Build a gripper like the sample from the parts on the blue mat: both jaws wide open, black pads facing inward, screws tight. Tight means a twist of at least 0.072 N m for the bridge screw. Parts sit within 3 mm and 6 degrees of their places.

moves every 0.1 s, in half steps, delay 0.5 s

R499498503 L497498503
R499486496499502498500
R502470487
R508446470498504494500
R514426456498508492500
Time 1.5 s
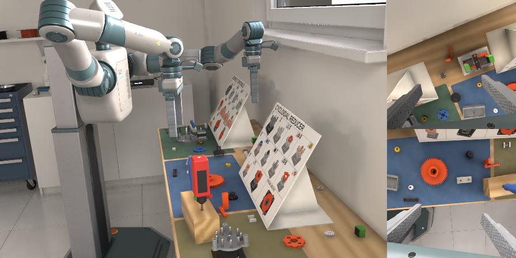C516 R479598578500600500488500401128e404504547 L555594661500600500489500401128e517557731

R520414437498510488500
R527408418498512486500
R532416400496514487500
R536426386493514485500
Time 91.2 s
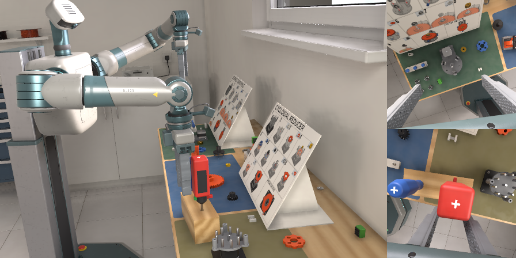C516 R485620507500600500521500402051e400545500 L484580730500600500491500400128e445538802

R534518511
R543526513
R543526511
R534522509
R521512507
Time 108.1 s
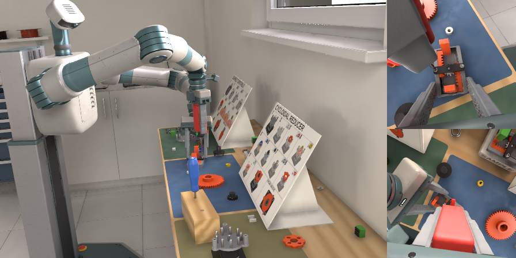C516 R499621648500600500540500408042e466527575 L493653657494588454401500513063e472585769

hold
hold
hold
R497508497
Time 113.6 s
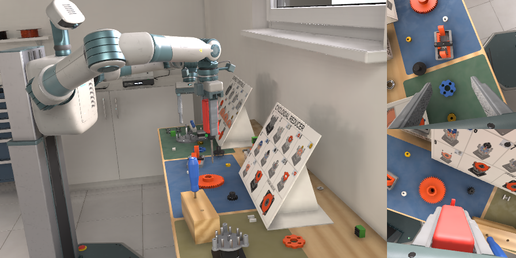C516 R508601573500600501532501405042e436525527 L490619687498595469400501507083e463561787

R481512360498508499500e470526469 L483408601523494500500
R464524373498508499500e460528464 L486420587519494501500
R447524397500508500500e452524462 L489436570515496502500
R444518422 L492454550511498501500
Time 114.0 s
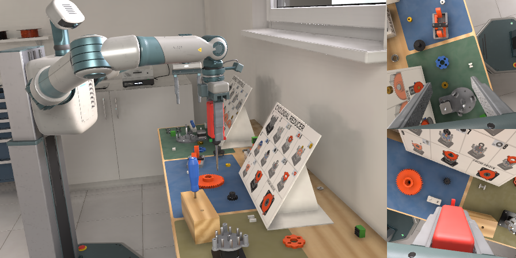C516 R510597547499600501528501404042e429528520 L488601706500598482400500502083e455549795

R456516454 L494474531509498502500
R472518477498502501500 L496488516
R487514491
hold
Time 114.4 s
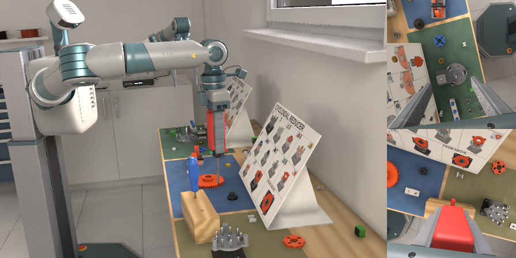C516 R508599522500600500523500403042e422532514 L485585723501600494400501498083e448541800

hold
hold
hold
hold
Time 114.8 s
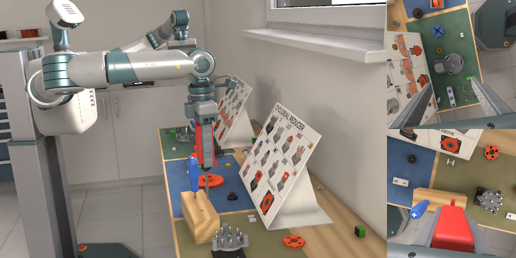C516 R500603511500600501521501402042e414536508 L484579730500600499400500497083e446539801

R499494504
L499500502
R497494505
hold
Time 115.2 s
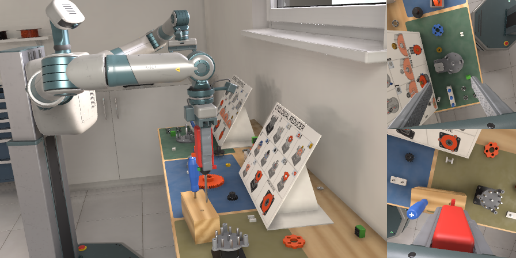C516 R500605510500600500520500402042e414536508 L485579730500600500400500497083e446539801

L497498503
hold
hold
R490502501
R483510499499500498500
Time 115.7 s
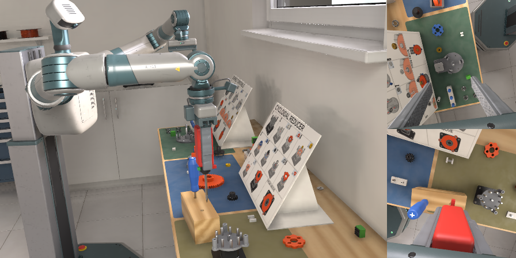C516 R500605511500600500520500402042e414536508 L485579730500600500400500497083e446539801

R478516496
R478516496
R485516498
R492516500
R496514501
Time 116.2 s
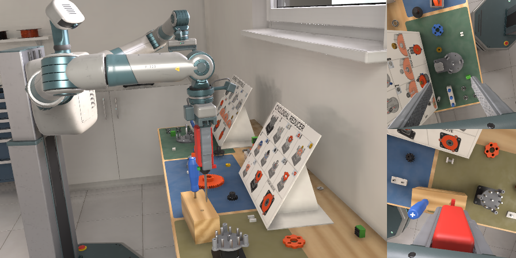C516 R499605511500600500520500402042e414536508 L485579730500600500400500497083e446539801

R499512502
R499512502
R499512502
hold
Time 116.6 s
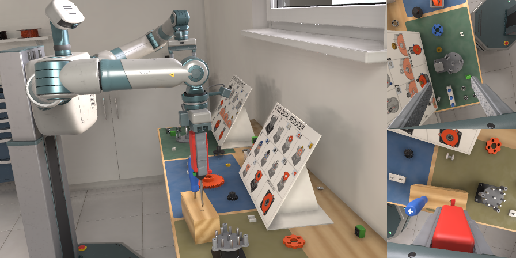C516 R496608510501600500520500402042e410539505 L484579730500600500400500497083e446539801

hold
hold
hold
R496516501e507502502
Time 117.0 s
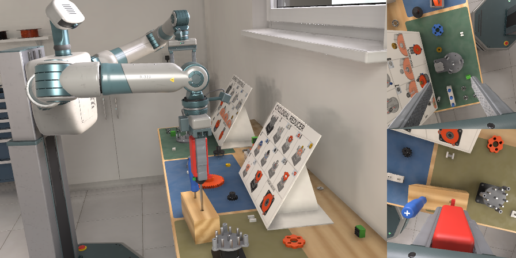C516 R496612510500600500520500402042e410540505 L485579730500600500400500497083e446539801

R498538501e507508502
R498554501
R499554502
R499542502
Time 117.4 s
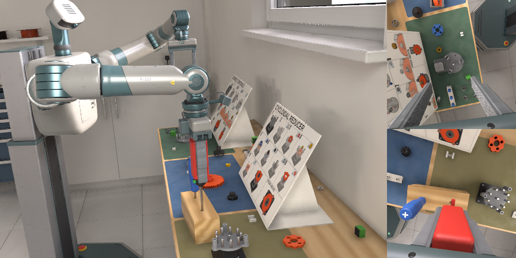C516 R496613510500600500520500402042e410541505 L485579730500600500400500497083e446539801

R499528502
R498512501
hold
hold
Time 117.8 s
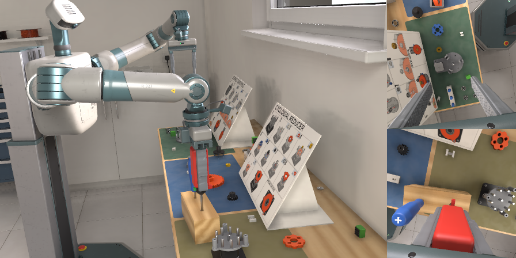C516 R496620510500600500520500402042e411542505 L485579730500600500400500497083e446539801

hold
R499498502500500500524
hold
hold
